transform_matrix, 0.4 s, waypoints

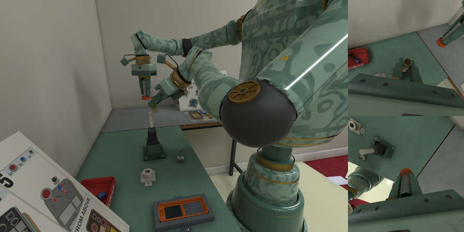R 507 -204 231, -1 0 -100, 78 -62 0, 22. L 456 -32 225, 68 -36 -64, -46 -89 0, 17. Base. Camera 400 539 374, -2 -94 -33, -100 3 -2
right matrix: 0.623 0.782 -0.006 0.507 0.782 -0.623 -0.002 -0.204 -0.006 -0.003 -1.000 0.231; gripper: 0.022
left matrix: 0.567 -0.461 0.682 0.456 -0.292 -0.887 -0.357 -0.032 0.770 0.003 -0.638 0.225; gripper: 0.017
base: 0.000 0.000 0.000

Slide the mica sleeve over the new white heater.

right matrix: 0.623 0.782 -0.001 0.506 0.782 -0.623 0.000 -0.204 -0.001 -0.001 -1.000 0.231; gripper: 0.015
left matrix: 0.568 -0.461 0.682 0.479 -0.294 -0.887 -0.355 -0.068 0.769 0.001 -0.639 0.221; gripper: 0.013
